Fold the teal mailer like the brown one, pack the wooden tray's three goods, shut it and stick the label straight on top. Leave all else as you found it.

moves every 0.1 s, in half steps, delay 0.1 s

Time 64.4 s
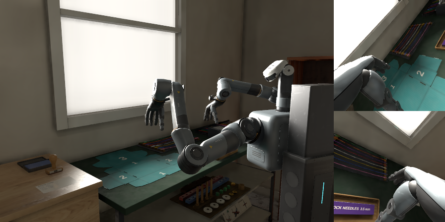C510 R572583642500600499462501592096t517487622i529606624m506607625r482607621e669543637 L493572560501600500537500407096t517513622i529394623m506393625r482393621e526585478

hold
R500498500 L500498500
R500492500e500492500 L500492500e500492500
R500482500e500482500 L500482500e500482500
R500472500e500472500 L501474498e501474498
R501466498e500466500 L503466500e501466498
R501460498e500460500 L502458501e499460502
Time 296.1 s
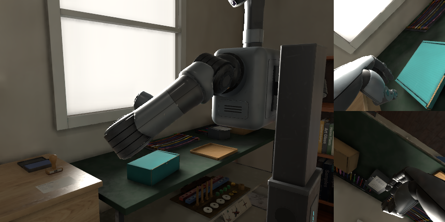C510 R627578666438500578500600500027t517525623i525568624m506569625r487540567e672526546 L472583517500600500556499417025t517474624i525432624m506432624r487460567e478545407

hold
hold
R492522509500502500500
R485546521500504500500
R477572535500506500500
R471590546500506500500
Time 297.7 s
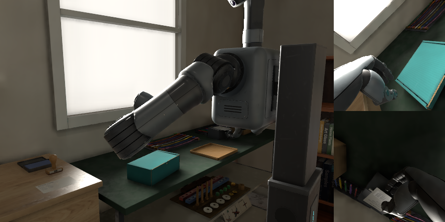C510 R611609690442500581500600500027t517525623i525568624m506569625r487540567e636550569 L472583517500600500556499417025t517474624i525432624m506432624r487460567e478545407

R500500500
hold
Rt500502501i500499501m500497500
Rt500504501i500497501m500494500
Rt500505500i500496500
Rt500506500i499494500m500494500
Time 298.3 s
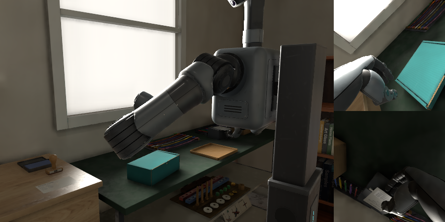C510 R611609690442500581500600500024t517526624i525568625m506566625r487540567e636550569 L472583517500600500556499417025t517474624i525432624m506432624r487460567e478545407

Rt500505500i499494500m500494500
Rt500505500i500495500m500494500
Rt500505500i499494500m500494500
Rt500505500i499494500m500494500
Rt500505500i499494500m500494500
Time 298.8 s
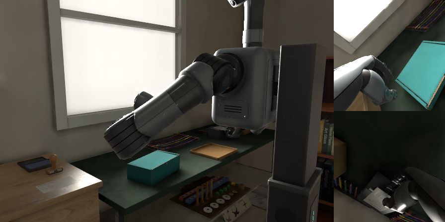C510 R611609690442500581500600500006t517535624i525558625m506556625r487540567e636550569 L472583517500600500556499417025t517474624i525432624m506432624r487460567e478545407

Rt500505500i499494500
Ri500496499
Rt500504498m500498498
Rt501508497i500497498m500496497r500500497
Rt501511496i500496498m500494496
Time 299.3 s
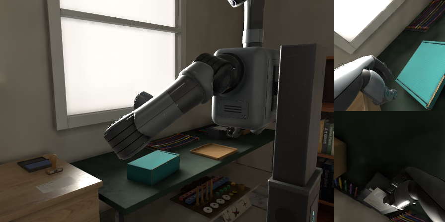C510 R611609690442500581500600500000t517538624i524552625m506553625r487540567e636550569 L472583517500600500556499417025t517474624i525432624m506432624r487460567e478545407

Rr500500497
Rm500495498r500500497
Rr500500497
R503494497r500500497
R506484492r500500497
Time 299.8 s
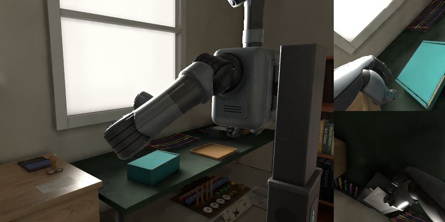C510 R611609690442500581500600500000t517539623i524552624m506552625r487540561e636550569 L472583517500600499556499417025t517474624i525432624m506432624r487460567e478545407

R517456485495500496500
R532422470488500493500r500501497
R534410458485500490500
R527426447484498487500
R512446448489494488500r500501499
